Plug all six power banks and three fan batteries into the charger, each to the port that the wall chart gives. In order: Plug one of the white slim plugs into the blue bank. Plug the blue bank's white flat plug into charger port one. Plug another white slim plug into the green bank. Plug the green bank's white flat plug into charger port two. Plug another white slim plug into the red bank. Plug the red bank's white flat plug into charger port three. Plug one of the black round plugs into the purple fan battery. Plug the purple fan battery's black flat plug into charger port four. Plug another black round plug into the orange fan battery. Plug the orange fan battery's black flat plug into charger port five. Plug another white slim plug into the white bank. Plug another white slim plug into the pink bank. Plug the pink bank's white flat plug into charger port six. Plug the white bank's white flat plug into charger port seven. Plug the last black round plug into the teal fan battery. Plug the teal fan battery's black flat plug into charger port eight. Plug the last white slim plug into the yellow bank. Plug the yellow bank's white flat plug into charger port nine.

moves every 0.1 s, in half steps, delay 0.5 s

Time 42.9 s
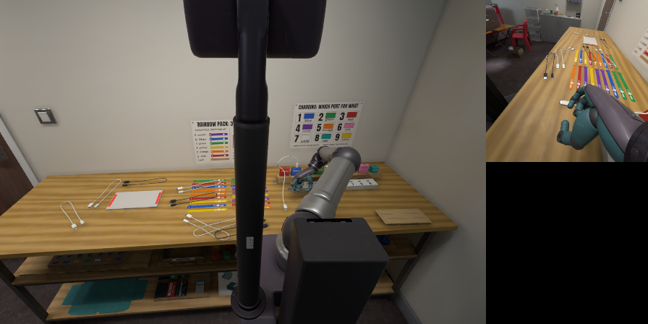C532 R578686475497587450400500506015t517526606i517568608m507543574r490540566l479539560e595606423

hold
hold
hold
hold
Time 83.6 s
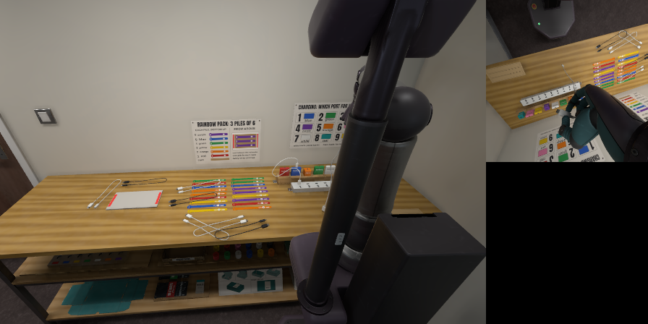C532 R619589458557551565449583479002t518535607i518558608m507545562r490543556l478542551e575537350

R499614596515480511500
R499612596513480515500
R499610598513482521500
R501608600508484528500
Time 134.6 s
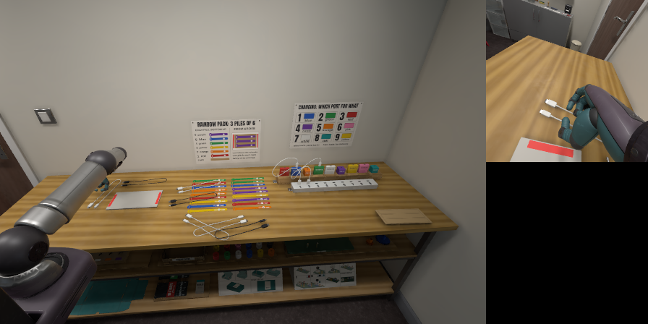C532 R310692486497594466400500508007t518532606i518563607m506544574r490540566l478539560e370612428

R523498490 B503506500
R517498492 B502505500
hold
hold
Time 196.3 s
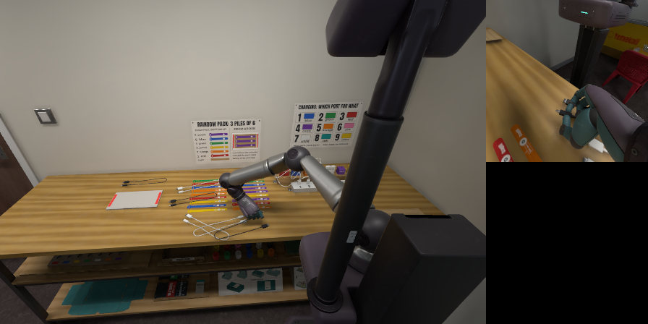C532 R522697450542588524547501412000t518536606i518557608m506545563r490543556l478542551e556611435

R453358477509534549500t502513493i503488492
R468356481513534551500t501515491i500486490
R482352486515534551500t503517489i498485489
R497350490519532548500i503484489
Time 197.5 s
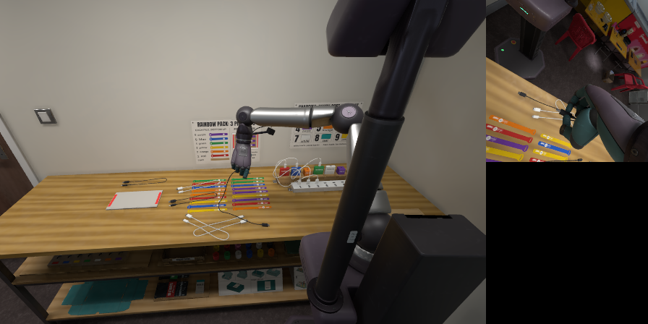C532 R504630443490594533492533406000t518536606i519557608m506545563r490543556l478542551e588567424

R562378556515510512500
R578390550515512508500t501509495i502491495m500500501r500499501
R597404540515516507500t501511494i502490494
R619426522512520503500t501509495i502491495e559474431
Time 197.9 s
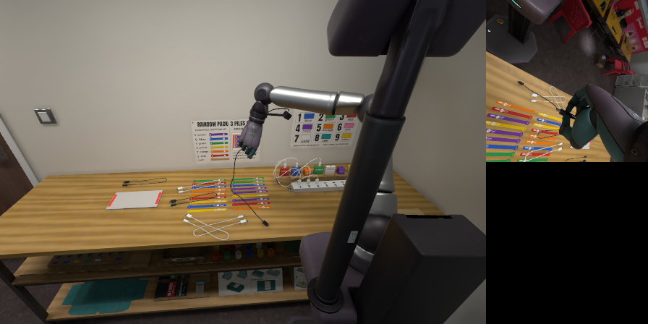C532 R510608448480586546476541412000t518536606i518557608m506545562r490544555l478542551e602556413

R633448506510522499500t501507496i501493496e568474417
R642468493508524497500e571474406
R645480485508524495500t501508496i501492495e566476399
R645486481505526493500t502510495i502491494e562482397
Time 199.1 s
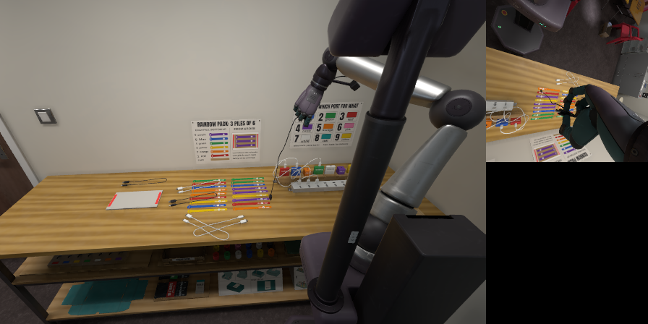C532 R564579457495575566450555433000t518536606i522556607m506545563r490543556l478542551e629545378

R645488481505526489500e528516441
R645488483507524487500e522516445
R641488485508524481500e513510448
R618486492513522467500
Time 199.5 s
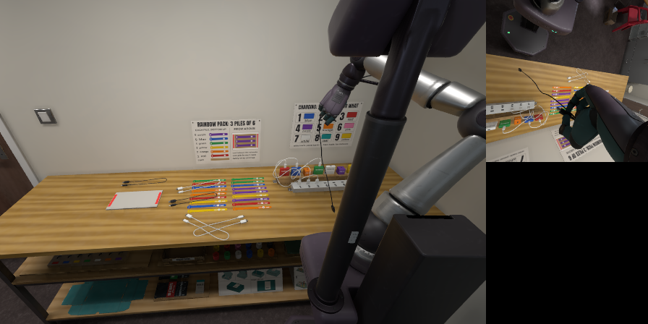C532 R588578454507573568443559442000t519536606i519556607m506545563r490543556l478542551e638548366

R588486499517518452500
R553486505521512448500e479488472
R523488508519506454500e491496487
R509492507513504470500e502500498
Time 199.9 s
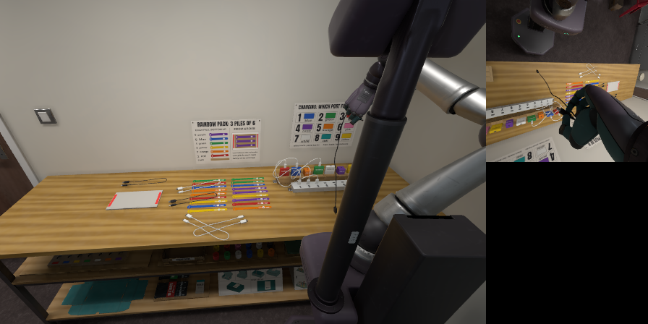C532 R612576452520571568440563452000t519536606i519556607m506545563r490543556l478542551e643551356

Rt502513493i503488492m500500499r499501499
R500498502503500494500t501508496i502492495
Rt501506497i501493496
hold
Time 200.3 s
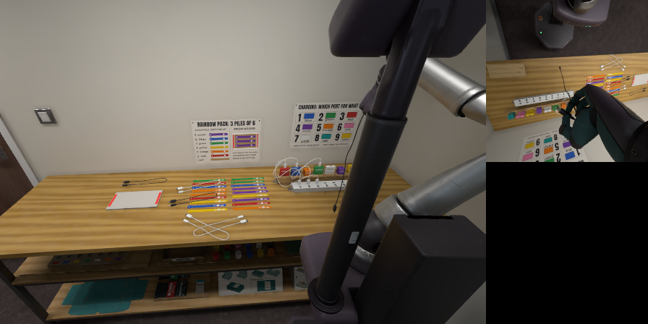C532 R627573452541557571452580463000t519536606i519556607m506545563r490543556l478542551e641550350

hold
hold
hold
hold
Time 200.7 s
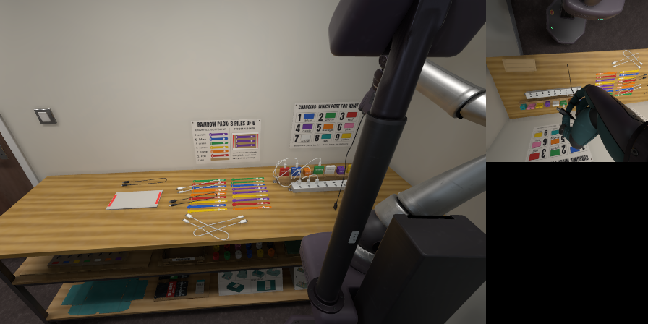C532 R627572453547550573460586467000t519536606i519556608m506545562r490543555l478542551e641550349

R498500498
hold
hold
hold
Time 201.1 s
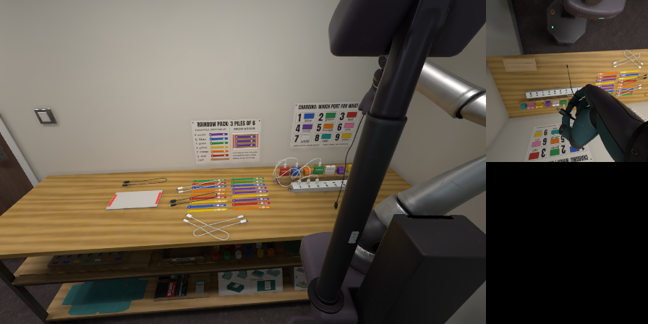C532 R627572453547549573460586467000t519536606i519556608m506545562r489544555l478542551e642550349

hold
B501493500
B502479500
B504463500
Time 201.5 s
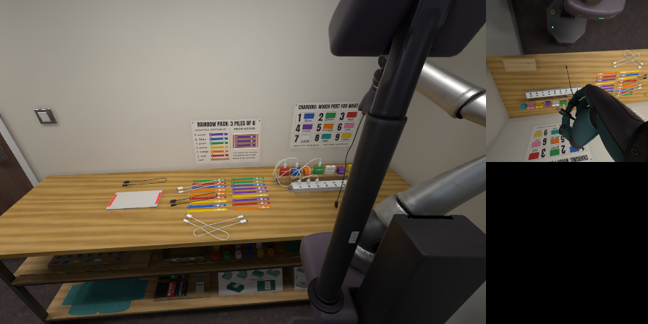C532 R627572453547550573460586467000t519536606i519556608m506545562r489544555l478542551e642550349

B505452501
B505449501
B504455500
B503467500
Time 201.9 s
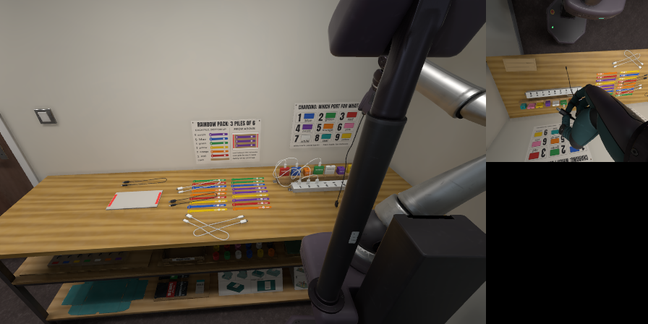C532 R628572453547549573461586467000t519536606i519556608m506545562r489544555l478542551e642550349

B502483500
hold
hold
hold
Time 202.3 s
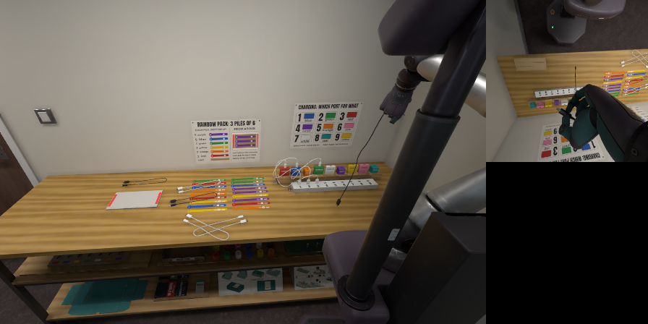C532 R650572455547550573460586467000t519536606i519556608m506545562r489544555l478542551e661550351

hold
hold
hold
hold
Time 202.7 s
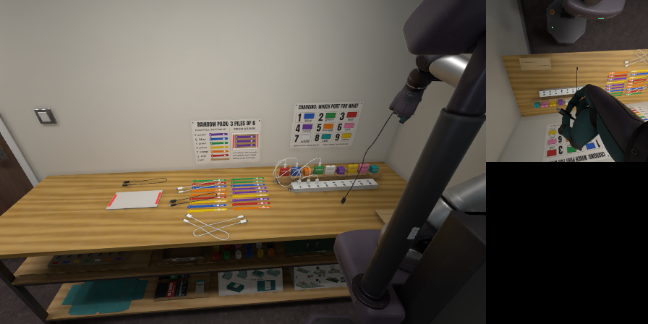C532 R655572455547550573460586467000t519536606i519556608m506545562r489544555l478542551e670550352

hold
Rt500508497i501492496m500500501
hold
hold
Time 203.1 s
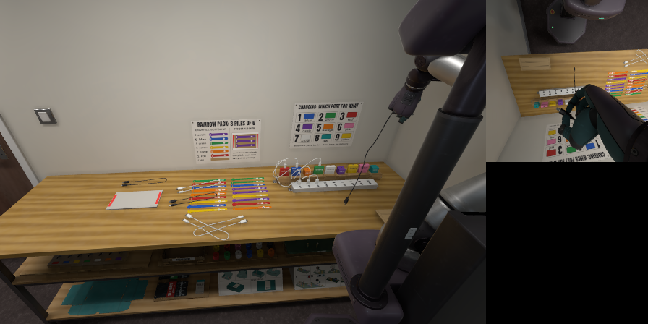C532 R655572455547550573460586467000t519536606i519556608m506545562r489544555l478542551e670550352

hold
hold
hold
hold
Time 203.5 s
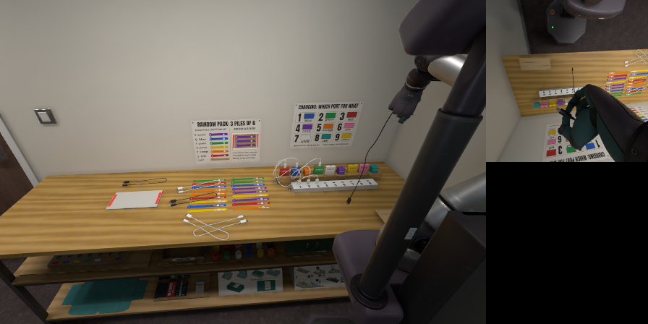C532 R655572455547550573460586467000t518536606i518556608m506545562r489544555l478542551e670550352

hold
hold
hold
hold
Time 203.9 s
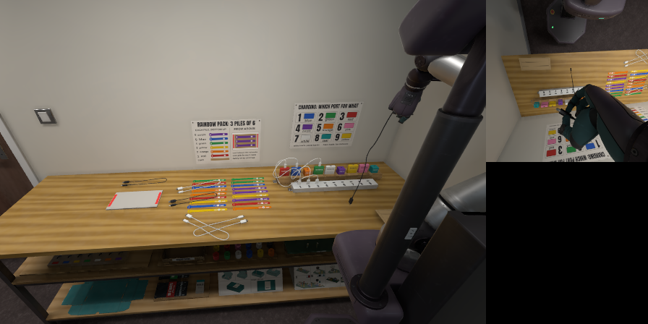C532 R655572455547550573460586467000t518536606i518557608m506545563r489544555l478542551e670550352

hold
hold
R500504498
R496524502
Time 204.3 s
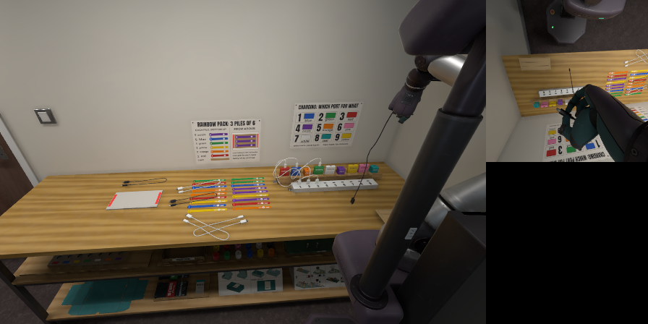C532 R655572455547550573460586467000t518536606i518557608m506545563r489544555l478542551e670550352

R493552507502498498500e525516505
R488588521506498495500e536524516
R486616536507498493500
R485630554511498489500t501509495i502490494
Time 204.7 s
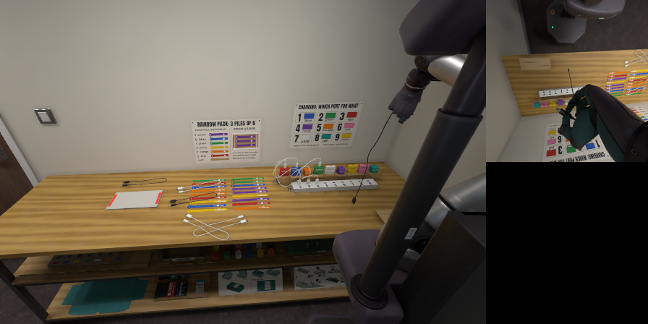C532 R655572455547550573460586467000t518536606i518557608m506545563r489544555l478542551e670550352

R489632567511498489500t502511494i503488493
R490628577513494489500t502513493i503487492e477482551
R493624585511490493500t502515491i504485490e478486563
R497620591510482499500t502517490i504484489
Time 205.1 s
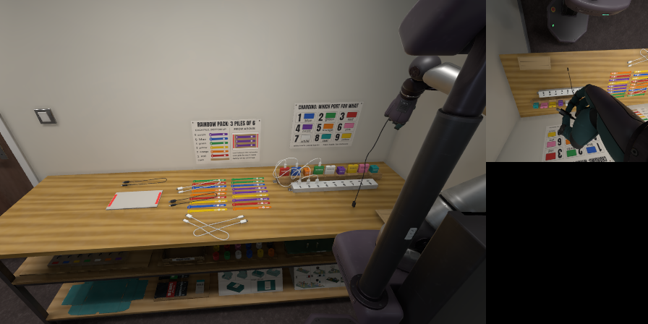C532 R654581457547548574462587468000t518536606i518557608m506545563r489544555l478542551e673552352

R499616593507474507500t502518489i504482488
R504614596504466518500
R504612598500460524500
R504612600497460530500
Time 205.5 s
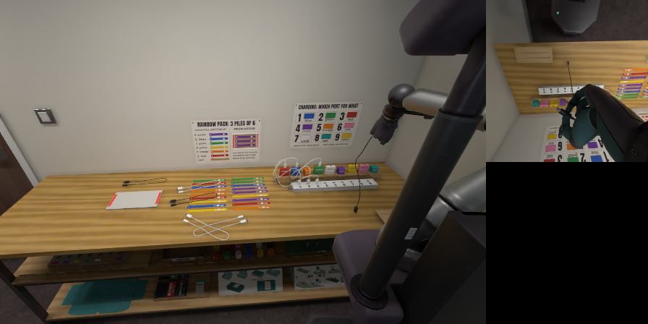C532 R653602468549540577468591473000t519536606i518556608m506545563r489544555l478542551e673552359

R504612600496462535500
R502612602492470541500e583652600
R503610604489478545500e565662604
R501608604487486552500e549676604
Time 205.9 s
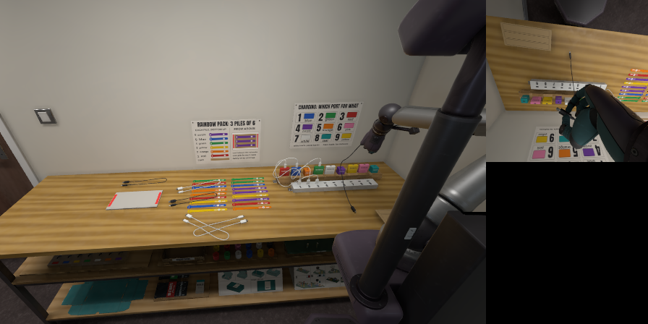C532 R652620484537539584468590472000t519536606i519556608m506545563r489544555l478542551e675554371

R501606602486494556500t501514492i503486490m500500499e528678598
R500598595490502559500t501510495i502490493e514668581
R499590585492510563500t501508496i502492494e503654564
R499578572499516564500t501510495i502490494e499646546
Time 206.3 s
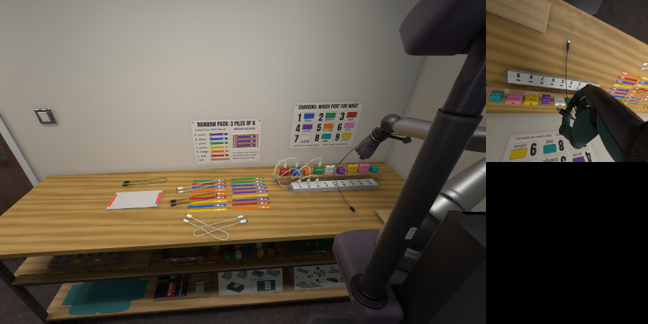C532 R652638500512547588457582462000t519536606i519556608m506545563r489544555l478542551e690574386

R498568562505520566500t501512493i503488492
R498562557511524565500t501514493i503486491
R498558555517526565500t501516491i503485489
R497558553521530564500t502517490i504483488m500500501
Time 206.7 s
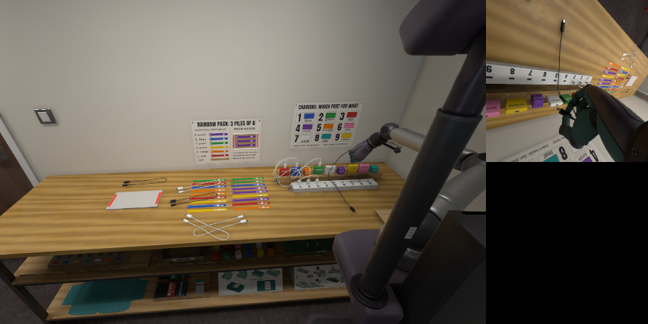C532 R652654517493554584436562455000t519536606i518556608m506545562r489544555l478542551e696601402

R497556551524532562500t502518489i504482487
R497550545524532554500
R496540535520528542500e473602491
R498526522515520527500e481562494
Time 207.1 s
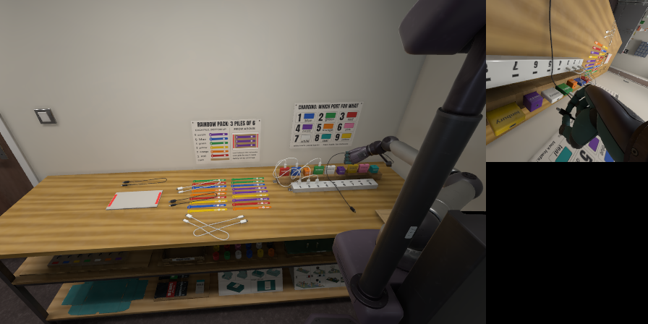C532 R651665527484548586414535464000t519536606i518556608m506545562r489544555l478542551e696624407

hold
Rt501514492i503486490m500500499
Rt501509495i502490493
Rt501508496i502491494
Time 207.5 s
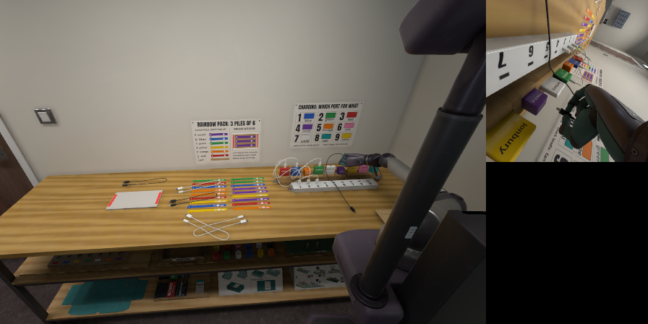C532 R650673536485532594402508482000t519536606i519556608m506545563r489544555l478542551e693646406

Ri502491495
hold
hold
hold
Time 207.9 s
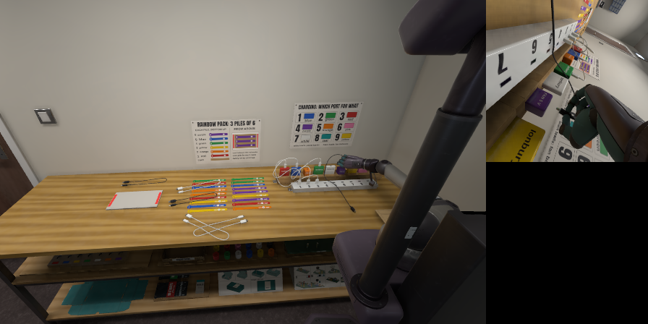C532 R651676538489526596401500489000t518536606i519556608m506545562r489544555l478542551e691653405

R498496496
hold
hold
R498498498
hold
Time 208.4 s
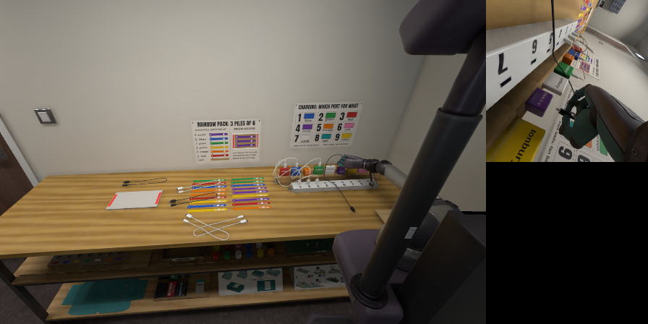C532 R651676538489526596401500489000t519536606i519556608m506545562r489544555l478542551e691654405

hold
Re502490504
Re507476505
Re511462507
Re513454509
Re511452511
Re509458509
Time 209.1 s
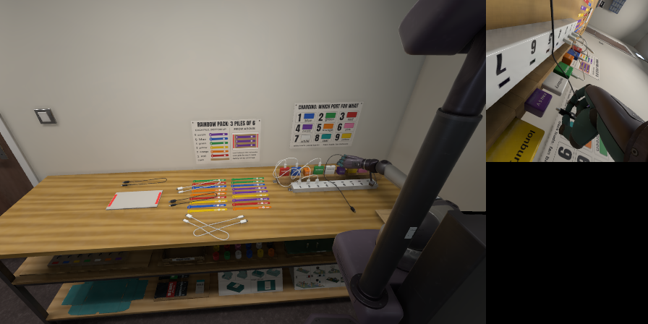C532 R650676538489526596401500489000t519536606i519556608m506545562r489544555l478542551e691653405

hold
hold
hold
hold
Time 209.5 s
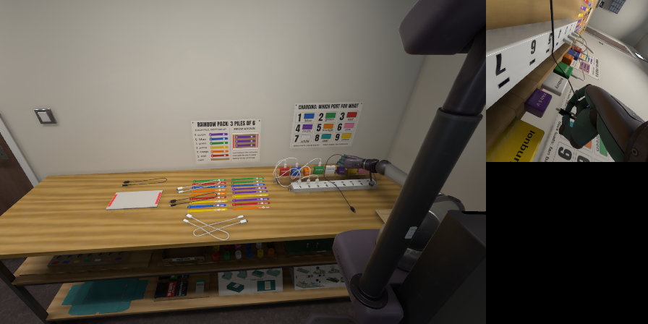C532 R650676538489526596401500489000t519536606i519556608m506545562r489544555l478542551e692649406

hold
hold
hold
hold
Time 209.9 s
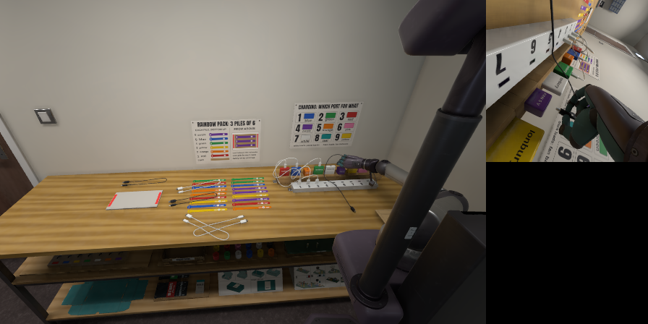C532 R650676538489526596401500489000t519536606i519556608m506545562r489544555l478542551e694644407

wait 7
R502508498498504498500
R506516499496506498500
R506520499e496516498
R504516500498504498500e494522499
R500512498e494524497
R500508498e494522499
hold
R500504498
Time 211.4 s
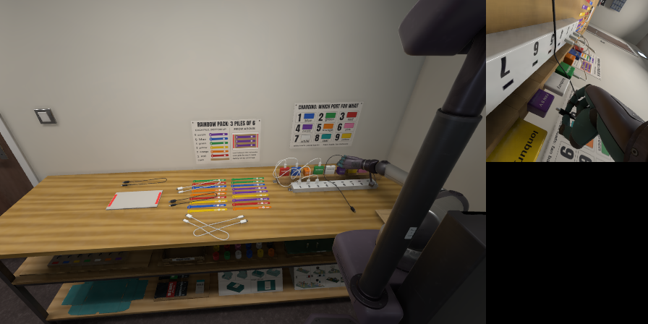C532 R651677538491527596400500491000t519536606i519556608m506545562r489544555l478542551e694643406

R496502498e494518501
R494502499e494520499
R496500500e492520501
R500500502
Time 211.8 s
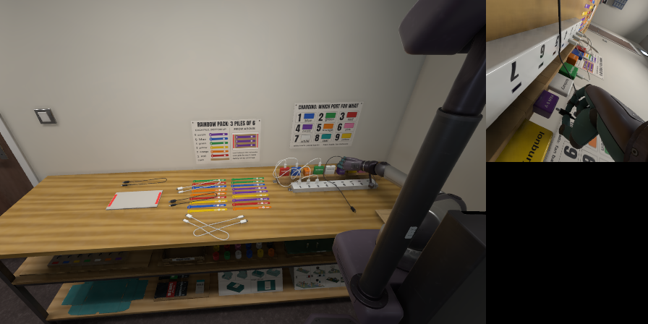C532 R651679538493528596400501492000t519536606i519556608m506545562r489544555l478542551e693647406

R504500500i501490494m500500501
R506500497i501491494
R503500494
R499500492
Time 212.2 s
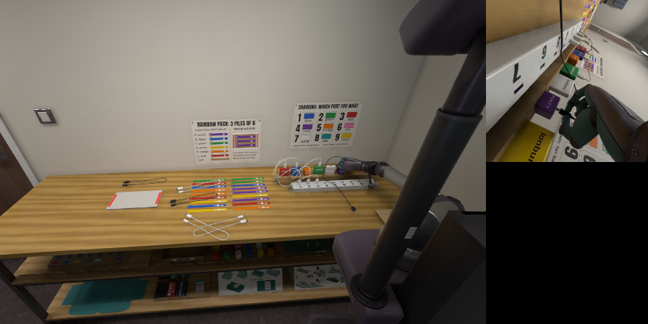C532 R651680538493528596400501492000t518536606i519556608m506545562r489544555l478542551e692649406

R497502494t501510495i502489493
R498504498t502512494i503488492
R498504500t502514493i503486491
R498504500t502516491i504484489
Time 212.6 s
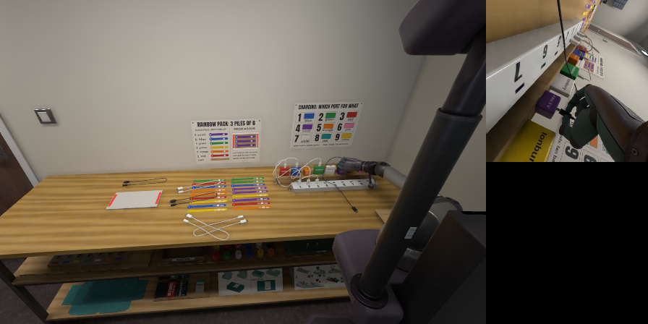C532 R651680539493528596400501492000t518536606i518556608m506545563r489544555l478542551e692651406

Rt502517490i504483488
Rt502518489i504482487
Rt503518489
hold
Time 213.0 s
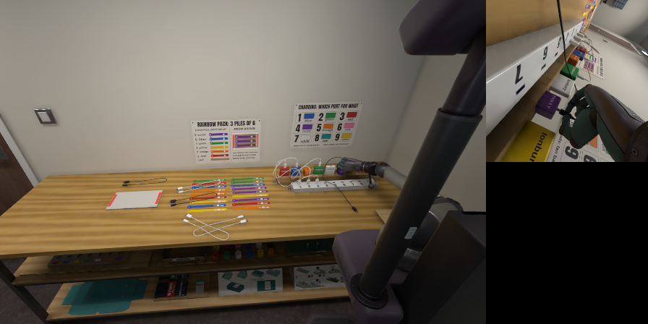C532 R651680538493528596400501492000t518536606i518556608m506545563r489544555l478542551e692651405

R500502498500500502500
R500506498500500504500
R500512498499500508500
R500516498499500510500e494512501
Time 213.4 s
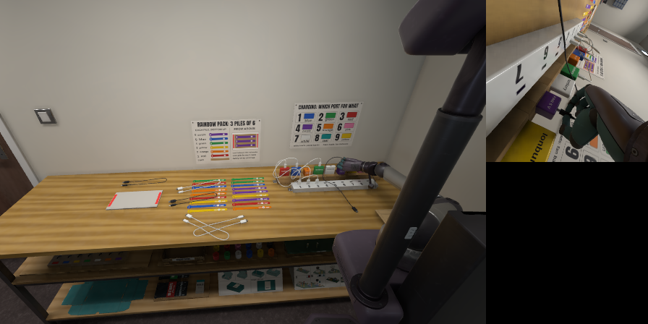C532 R651681538493528596400501492000t518536606i518557608m506545563r489544555l478542551e692651405

R500518498499500510500e494508503
R500520498e496506502
R500522498500500504500e496504502
R500524498e496504502
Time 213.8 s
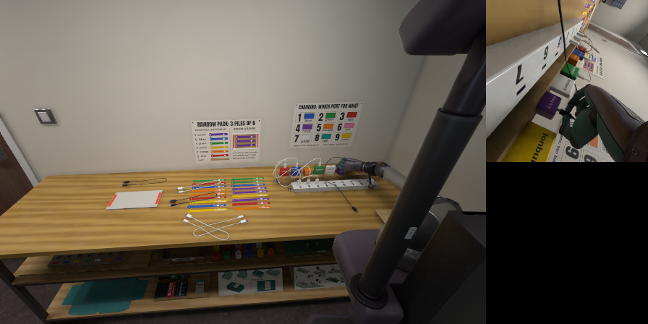C532 R651681538492528596400500492000t518536606i519557608m506545563r489544555l478542551e692652405

R500526498e496502502
hold
hold
R500510498499500494500t504518489
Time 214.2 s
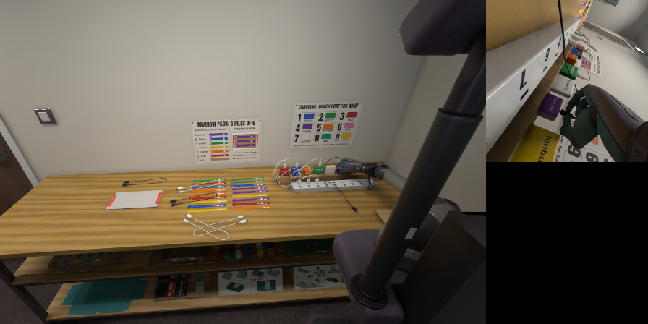C532 R651682538491527596400494492000t516536606i519557608m506545563r489544555l478542551e691652406

R500502498499500490500e504496498
R500500498e504496498
R500500498501500494500
hold
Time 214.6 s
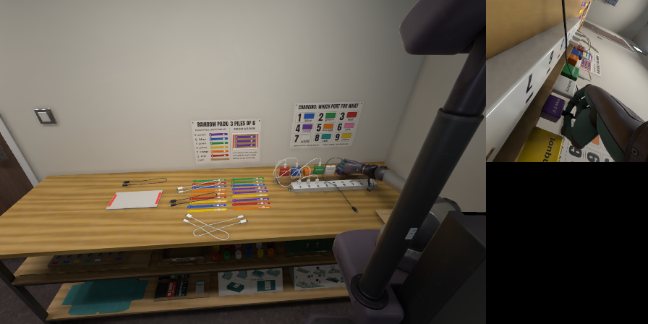C532 R651683538491527596401494492000t515537606i519557608m506545563r489544555l478542551e691652406

hold
hold
R500498498500500500500
hold
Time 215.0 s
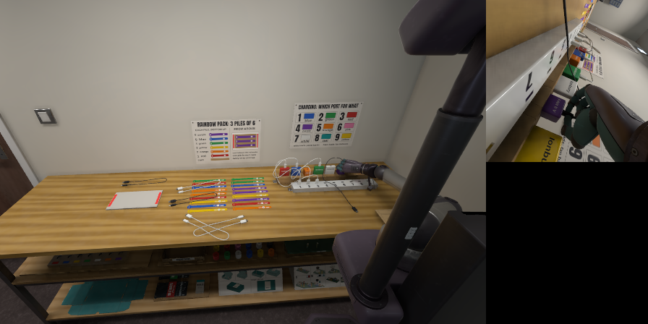C532 R651683538492528596400498492000t515537606i519557608m506545563r489544555l478542551e691651406

hold
hold
R500498498
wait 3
Rt504517489i504483488
Rt502508496i502491495
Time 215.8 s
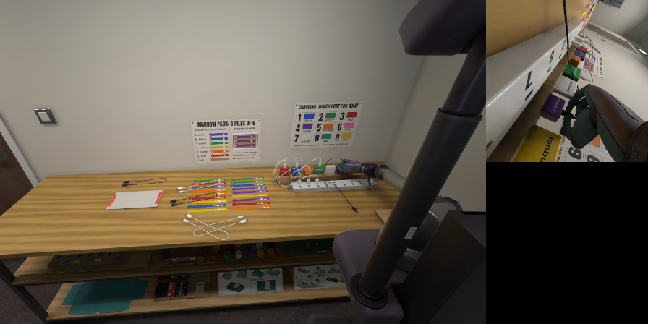C532 R651683538492528596400498492000t516537606i519557608m506545563r489544555l478542551e692651406

Rt500499500i501500500
Rt500498500i500502500
Rt500495501i499504500
Rt499490501i498512499m500499503r500498502l500499502
Rt501488502i498511499m500500506r500499504l500499503
Rt502487502m500500506r500498507l501498506
Rt503488501m500500506r500500505l501499504
Rt504487500i499505501m500499505r500500502
Rm500499504r500500502l500500502
